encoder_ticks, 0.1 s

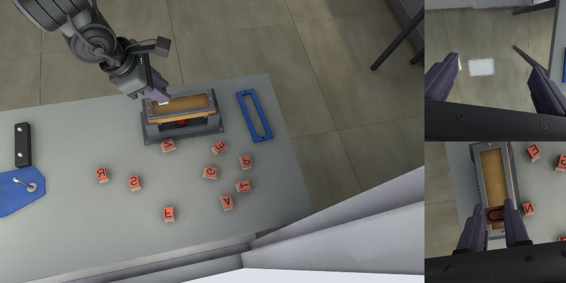R joints 59 90 -123 106 -17 10 -158, 212 -421 983, 12 44 -89, 97 -26 0, 25. L joints 79 28 -94 93 -71 -13 -57, 506 92 1130, 11 -13 -99, -49 -87 6, 94. Torso joints 681. Base. Camera 564 -507 1536, -33 22 -92, 45 89 5
2720,3070,646,3259,1859,2163,251,25,2942,2367,980,3102,1235,1902,1400,94,681,0,0,2048

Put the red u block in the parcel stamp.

2716,3065,644,3248,1866,2170,250,0,2942,2367,980,3102,1235,1902,1400,94,681,0,0,2048
